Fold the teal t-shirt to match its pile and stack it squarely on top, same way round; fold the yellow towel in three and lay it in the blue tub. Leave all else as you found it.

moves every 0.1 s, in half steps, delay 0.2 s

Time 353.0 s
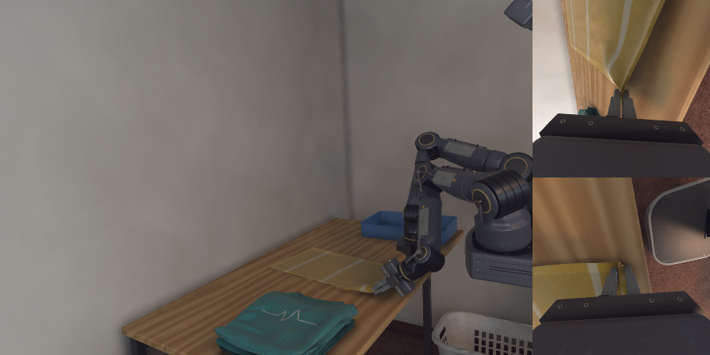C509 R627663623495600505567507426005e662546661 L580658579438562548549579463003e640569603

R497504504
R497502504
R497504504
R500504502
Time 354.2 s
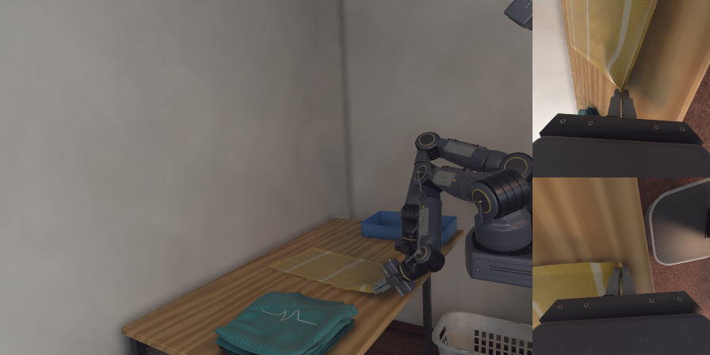C509 R626662624494600506568508427004e662546661 L580657579440563548549577460003e640568603

R490452513505496505500 L495462503483516481500
R488448514505496505500 L493456507481514479500
R486448516506496503500 L490454511479510477500
R485452518 L486456514479506477500
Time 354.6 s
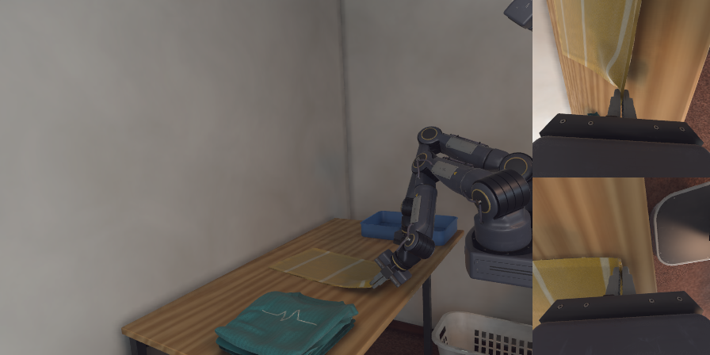C509 R624653627491599509569513429004e665539661 L579649581454576545555565447003e638553602

R483454522 L481458519479504479500
R483460522 L479460521481502481500e490404458
R481462521 L476462523482500483500e484414455
R478466523 L474466525482500483500e475424450
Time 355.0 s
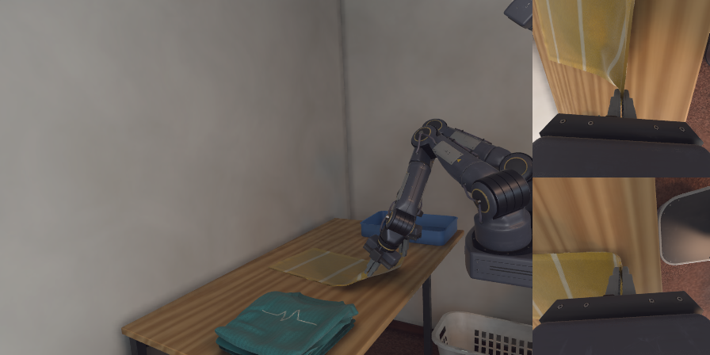C509 R620644631491599510570514429004e669533661 L575641585466588535562548438003e636532594

R478468525500498500500 L472466528483500481500e469436451
R476474529498498498500 L467470530483500481500
R474478528496500497500 L467474530480500483500
R473482530495500495500 L467482530480500483500
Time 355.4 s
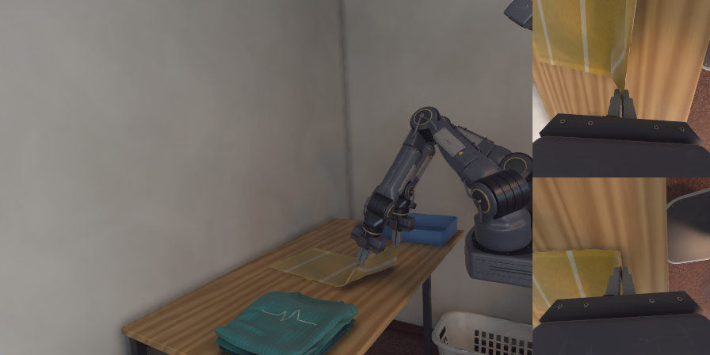C509 R615639636491599509570513430004e672531662 L569635591476594525566535433003e632519585

R473482532493500493500 L467482532480500483500
R473486532493500493500 L467484530482500483500
R471488532495500493500 L465486531482500483500
R469490532495500493500 L465488531484500484500
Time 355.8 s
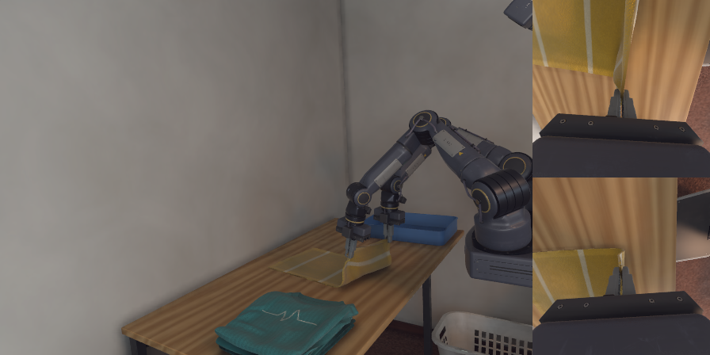C509 R609635644495600504570506429004e673534665 L561631599488599511569516429003e632526590

R471492532495500493500 L467490532484498484500
R476494527495500495500 L472494526488498488500
R483498520 L479496517491500491500
L491498509
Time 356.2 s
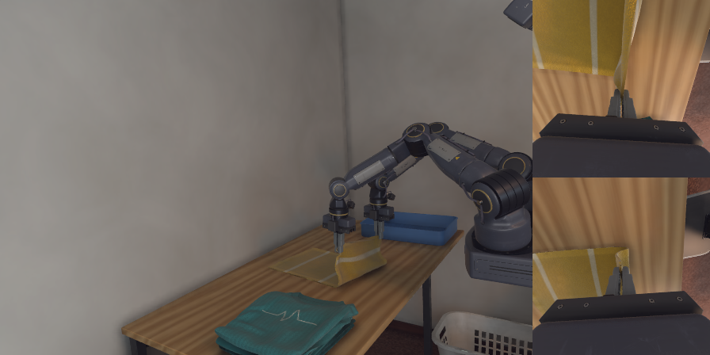C509 R603634650499600500570500429004e671538665 L554629605498600501570502429003e626535593

R500500502500500498500
hold
hold
hold
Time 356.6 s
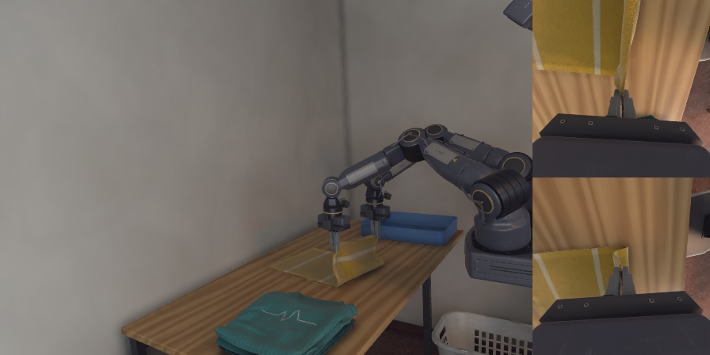C509 R602634651500600500570500429004e670539665 L553629606499600500570500429003e624537593

hold
L503500496
R504498499 L505500495 B501500500
R507498497 L507500493 B502501499
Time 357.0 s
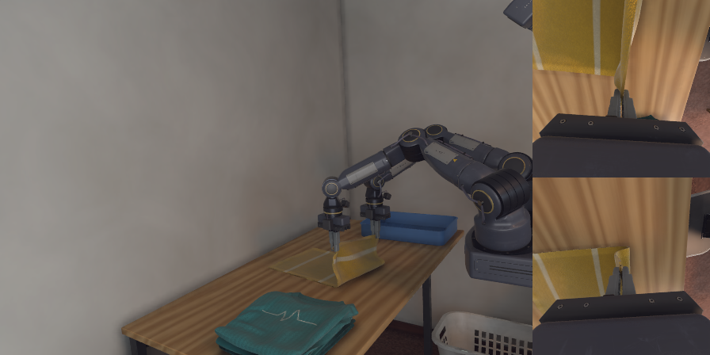C509 R602634651500600500570500429004e670539665 L553629606499600500570500429003e624537593

R508500497 L507500493 B503501499
R509500495 L509500493 B504502499
R511500494 L511500492 B505502499
R513500492500498500500 L514500490500498500500 B506502498
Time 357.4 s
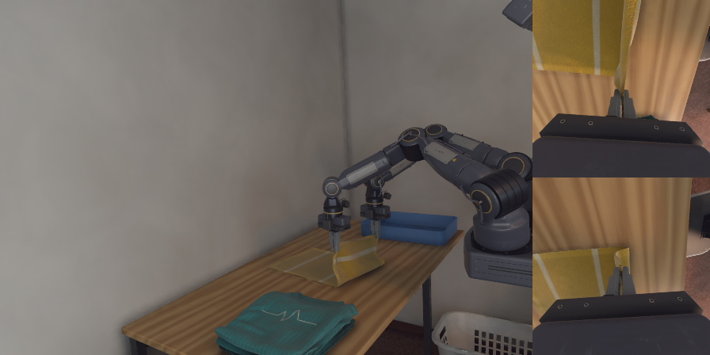C509 R602634651500600500570500429004e670539666 L553629606499600500570500429003e624537593

R515500492 L514500488 B507503498
R517498492 L516498488 B508503498
R516498490 L518498486 B508503497
R518500490502498498500 L518500486 B509503497
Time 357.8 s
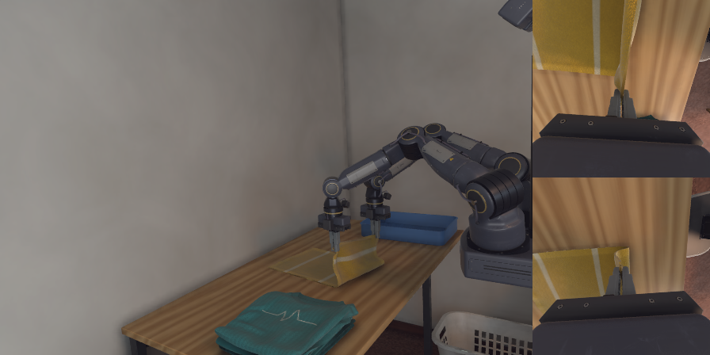C509 R602634651499600499570500429004e669538667 L553629606499600500570500429003e623535595

R522500489 L522500485500498498500 B510504497
R520500487 L523500483 B511504497
R520500487 L523500481 B511505496
R524498487500498500500 L525498481502498500500 B512505496
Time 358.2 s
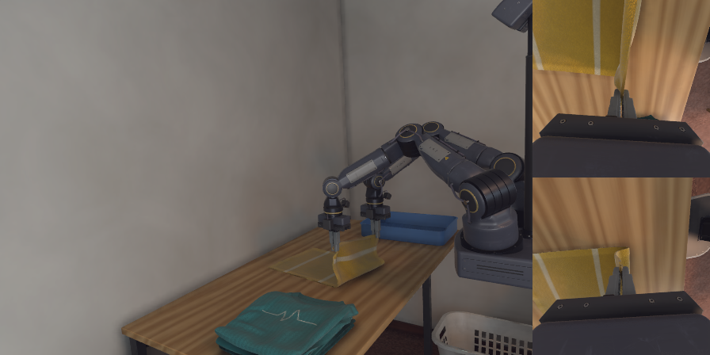C509 R602634651500600500570500429004e668536669 L553629606500600500570500429003e622533597

R526500486 L527500482 B513505496
R527500484 L527500480 B513505496
R526500486500498498500 L529500480 B514505496
R527498484 L529500478500498498500 B515506495
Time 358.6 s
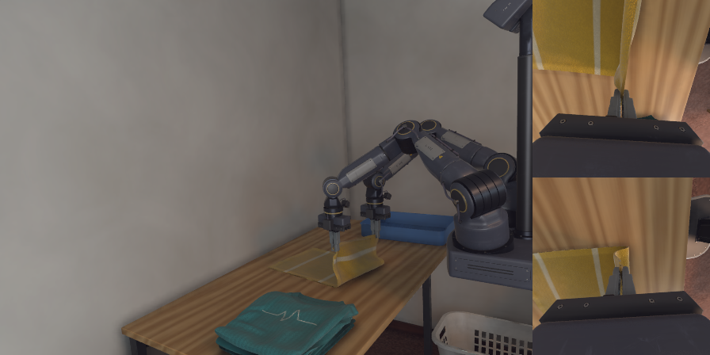C509 R602634651499600500570500429004e666534671 L553629606499600500570501429003e621530599

R529500484 L529500478 B515506495
R529500484500498498500 L529500478500498500500 B515506495
R529500482 L532498476500498500500 B515506496
R531500482500498500500 L534498477 B516506495
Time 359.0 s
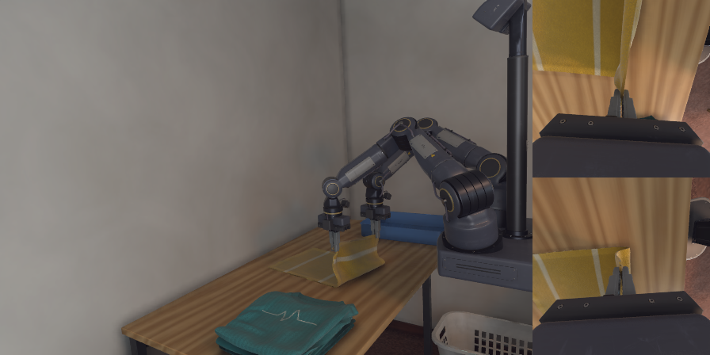C509 R602634651500600500570500429004e663532673 L553629606499600500570501428003e619527601

R531500482500498500500 L534500477500498498500 B517506495
R531498482 L534500477500496498500 B517506495
R531500482500498498500 L532500476 B516507495
R531500480 L534500475500498500500 B517507494
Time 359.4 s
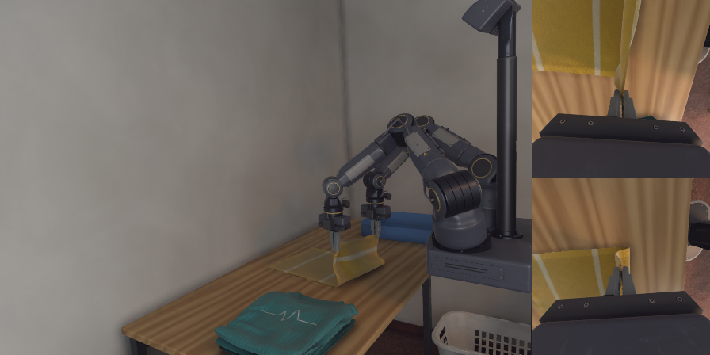C509 R602634651500600500570500429004e661529676 L553629606500600500570500429003e617524603

R531500480502498500500 L534500475500498500500 B517507494
R531500482500498500500 L534500477 B517506495
R533498481500498498500 L536500475500498500500 B517507495
R533498481500498498500 L536500475 B517507495
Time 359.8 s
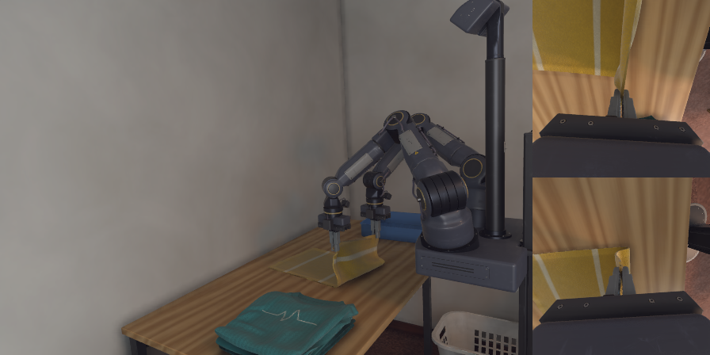C509 R602634651499600500570500429004e658527678 L553629606499600500570501429003e615521605

R531498480 L534500475500498498500 B517507495
R529500480500498500500e512498502 L534500475500498498500 B517506495
R529500482500496500500 L534500475 B516506495
R531500482 L534500475500498500500 B516506494
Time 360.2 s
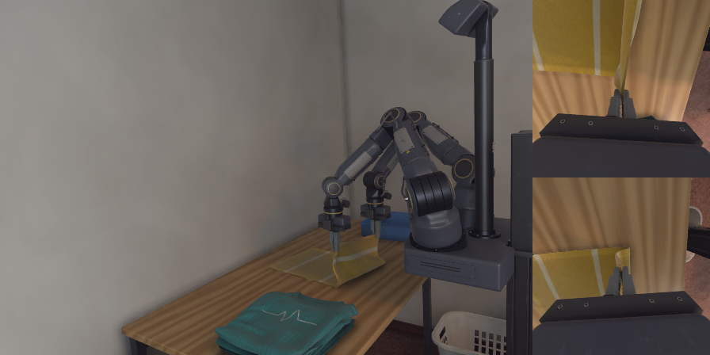C509 R602634651500600500570500429004e654525680 L553629606500600500570501429003e613519606

R531498482500498498500 L532500476 B516506495
R529500482500498498500 L532500476500498500500 B516506495
R527500482 L529500478 B515506496
R527500482 L530500476500498498500 B515506495
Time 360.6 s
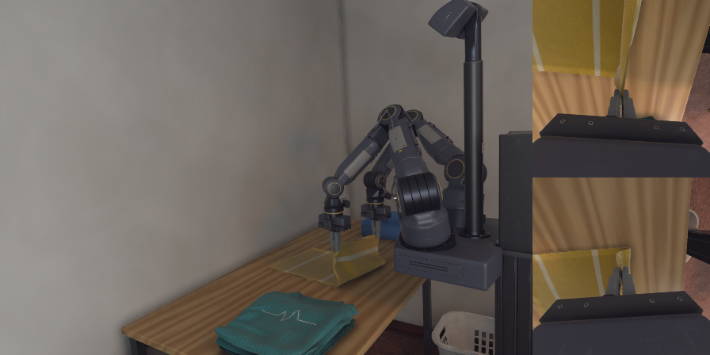C509 R602634651500600500570500429004e652523682 L554629607499600500570501428003e611516607

R527498484500498500500 L530500476500498498500 B514506495
R525500483 L528500478 B514505495
R525500483500498498500 L527500480498498500500 B513505496
R524500485 L527498480 B513505497
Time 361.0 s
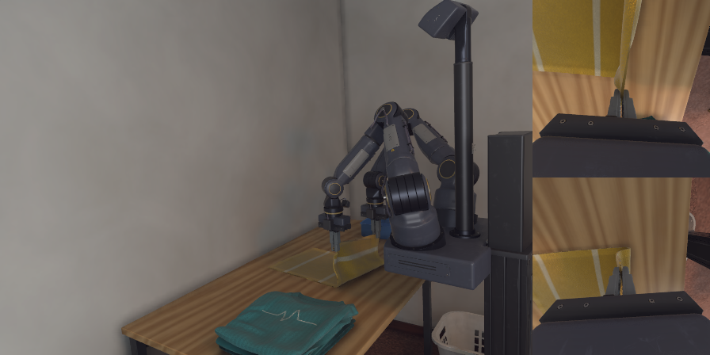C509 R602634651499600500570500429004e649521684 L553629607499600501570501428003e608514608

R522500487 L523500481500498500500 B512505497
R520498487500498500500 L523500481 B511504497
R520498489 L523500481500498498500e513500496 B510504496
R520500489 L523500481e514500498 B510504497
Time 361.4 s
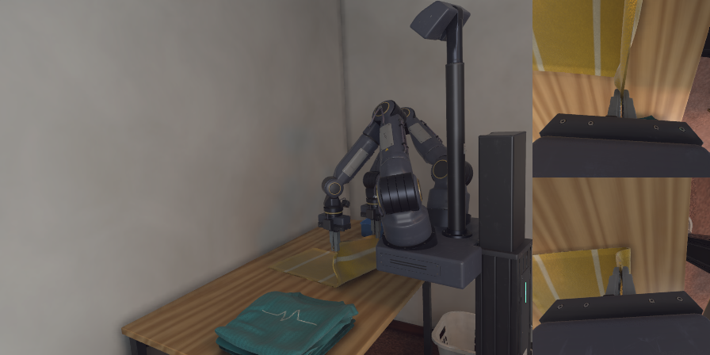C509 R602634651500600500570500429004e646520685 L553629607499600500570501428003e607512609

R516500488 L518500485e510500497 B509504497
R514500490500498498500 L514500486500498500500e507496495 B508503498
R514498490 L514500486 B507503498
R513498492 L516500486 B506502498
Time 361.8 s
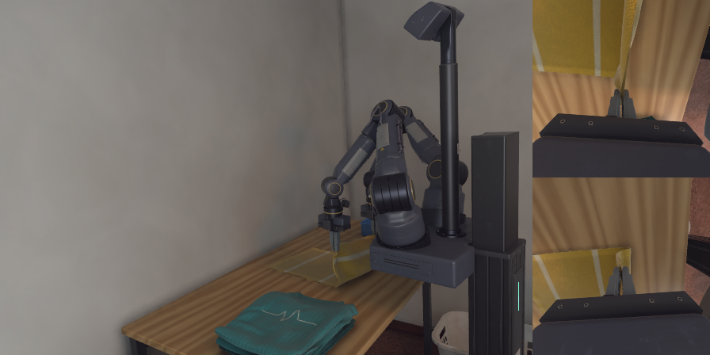C509 R602634651500600500570500429004e644519686 L553629607500600500570501429003e606512610

R511500494 L512500488 B505502498
R509500493 L512500488 B505502498
R507500493 L507500491 B504501499
R505498495 L505500491
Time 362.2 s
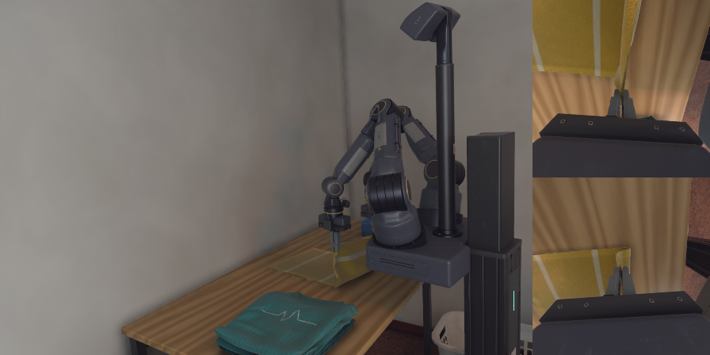C509 R602634651500600500570500429004e642519687 L554629607499600500570501428003e605511610

B501501500
R505498497 L505498493
hold
R500500498
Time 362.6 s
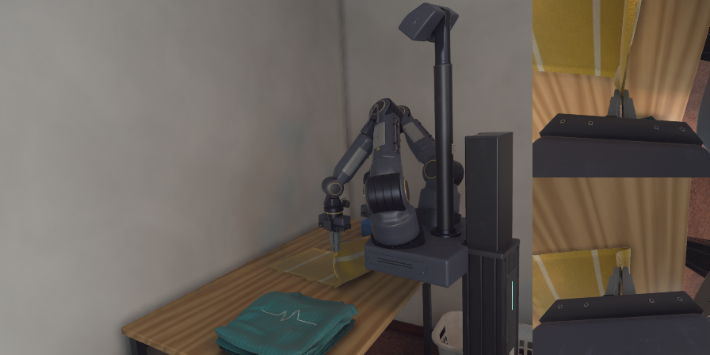C509 R602634651500600500570500429004e642518687 L554629607499600501570501428003e605511609

hold
hold
L500500498500500500500
hold
R496500501498500498500 L496502501498500498500
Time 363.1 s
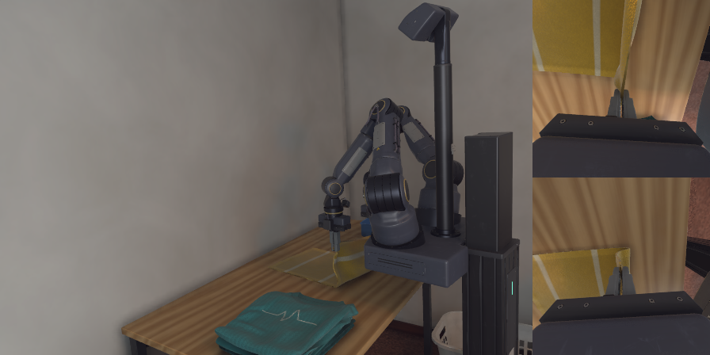C509 R602634651500600500570500429004e642518687 L553629607499600501570501428003e605511609

R491502507495500495500 L491504505495500495500
R484506514491500491500 L484508514491500491500
R479508519488500488500 L479512519488500488500
R474510523486500486500 L474514523486500486500
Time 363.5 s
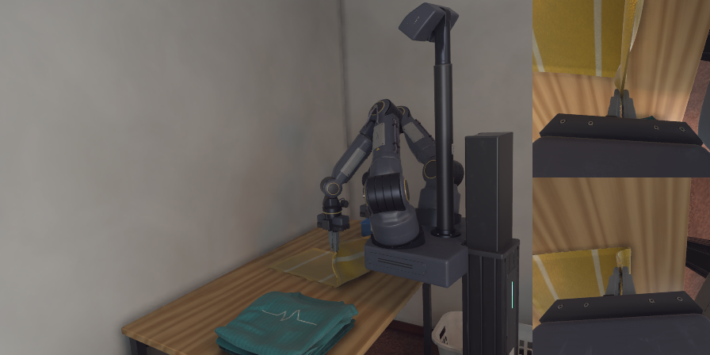C509 R601634652502600498570497429004e642520688 L552630608501600498570498428003e603514612

R474510525486500486500 L472516524484500484500
R477512521484500486500 L474516525484500484500
R477512521484500486500 L476516523486500484500
R477512521484500484500 L476516523484500484500
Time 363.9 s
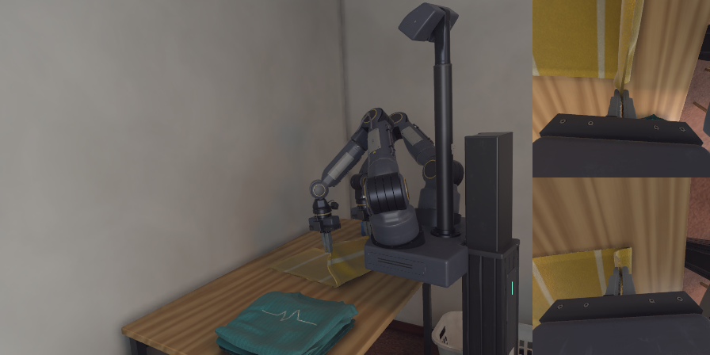C509 R596636657511599488569483430004e640528693 L547633614511599488569483429003e596522620

R477514521484500484500 L474518523484500484500
R479516519484500484500 L474520523484500484500
R479516519484502484500 L476522523484500484500
R479516519484500484500 L479522521484500486500
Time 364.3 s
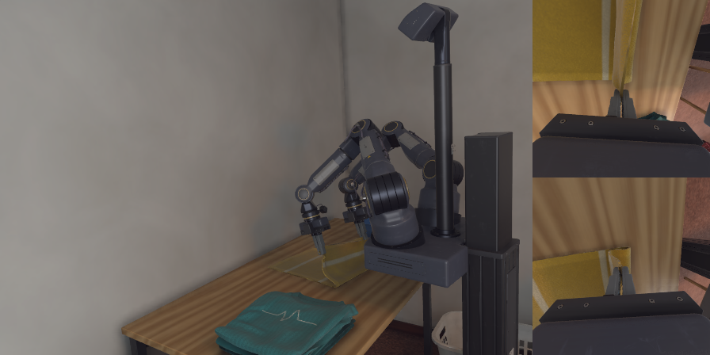C509 R591639662522595476566467433004e636538696 L541637619523595477566468432003e586531626

R481520519484500484500 L479526519484500486500
R481522519486500484500 L479526519484500484500
R481522517486500486500 L479526519484500484500
R481524517484500484500 L479528519484500484500
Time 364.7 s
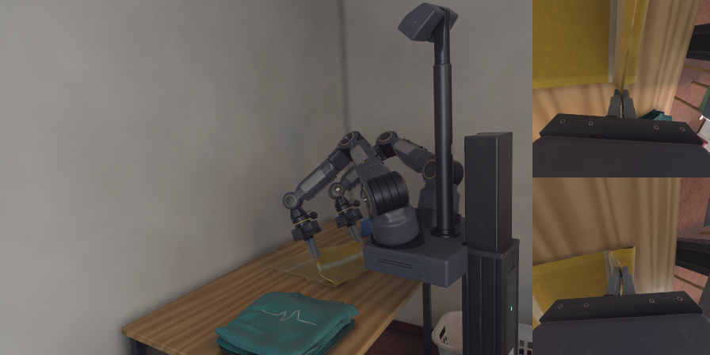C509 R587643666533588466561452437004e630548698 L537642624532588466562453437003e576542630

R484524516482500483500 L481530517484500484500
R484526516482500483500 L481530517484500484500
R486526516484500484500 L484530516482500483500
R486528514484500484500 L484530516484500484500
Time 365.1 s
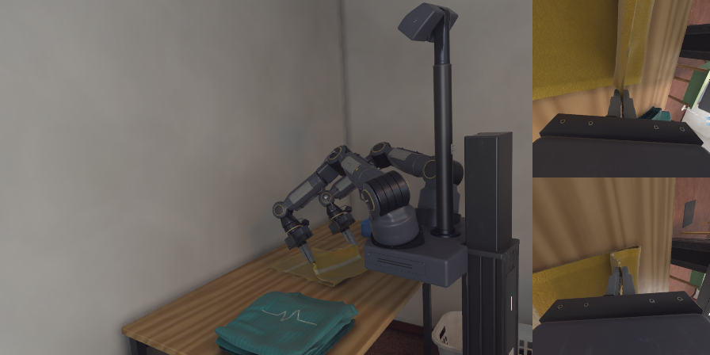C509 R582649670543578454554437444004e622561697 L532649629543578455554437444003e565556631

R486528514486498486500 L484532516486500486500
R488524510488498488500 L486528512488500488500
R493520507490500488500 L493522505490500488500
R498512502493500493500 L498510502493500493500
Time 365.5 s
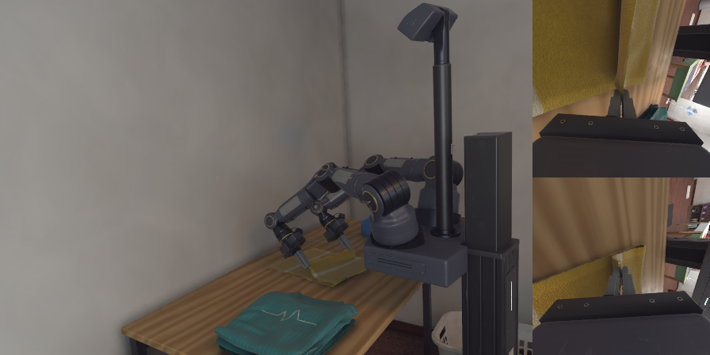C509 R579654673550569448548428451004e614573692 L529654632550569448548428450003e554571628

L500502498
hold
hold
R505490497504500503500 L503490496504500503500
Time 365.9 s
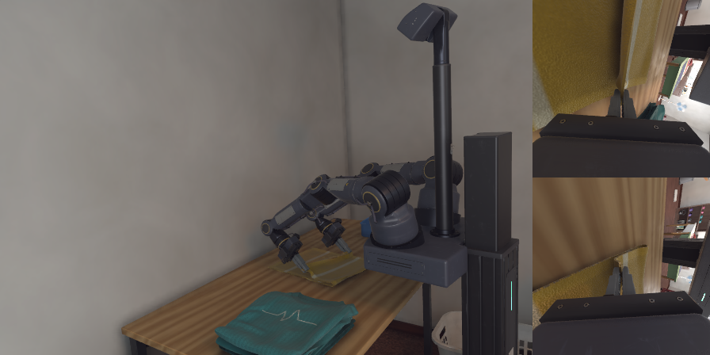C509 R579657674553565445545424454004e612577691 L528657632553565445545424454003e551576626

R507482493507500505500 L507480493509500507500
R512472488513500510500 L514466486512500512500
R517466482516500514500 L519460479516500514500
R521464479516500516500 L524458473516500516500
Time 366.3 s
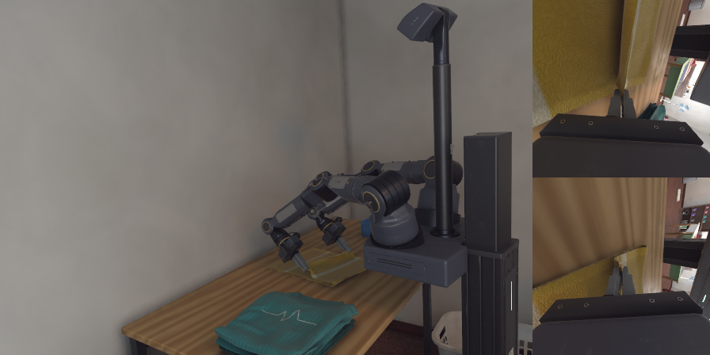C509 R579655673551568448547427451004e616571693 L529654632551569448547427450003e556567629

R521466479516502514500 L524460471516500516500
R521468479516502514500 L526464472516500516500
R522470477518500517500 L526466472516500514500
R524472475516500516500 L529468470516500514500
